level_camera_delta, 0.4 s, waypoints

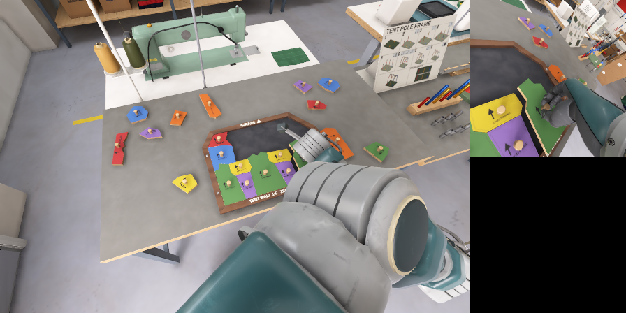R 257 640 380, -1 100 0, 68 1 73, 4, tips 15 38 124, 24 57 125, 6 55 124, -10 43 56, -22 42 51. Base. Head -44 59. Camera 697, 0 86 51, 100 0 0

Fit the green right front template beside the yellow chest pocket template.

R501519499500499500496t502510497i498492497m500498499r500500500l500500500 B500500500
